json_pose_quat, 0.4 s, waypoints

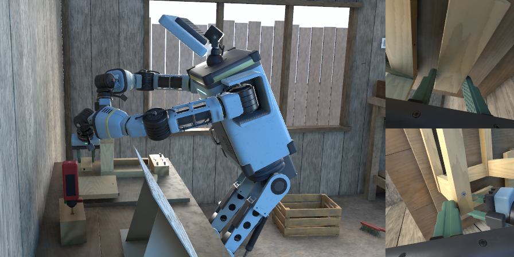R 562 -107 971, 2 34 -94, 5 94 35, 0. L 645 -26 858, 0 -44 -90, 100 1 0, 44. Base. Camera 614 1930 1405, -21 -96 -21, -98 21 2
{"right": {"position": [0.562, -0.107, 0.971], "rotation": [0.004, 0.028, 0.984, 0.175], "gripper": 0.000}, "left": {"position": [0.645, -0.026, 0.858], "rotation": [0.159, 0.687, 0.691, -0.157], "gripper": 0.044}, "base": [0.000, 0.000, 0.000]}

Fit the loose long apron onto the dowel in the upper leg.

{"left": {"position": [0.615, -0.016, 1.005], "rotation": [0.154, 0.702, 0.676, -0.160], "gripper": 0.033}}
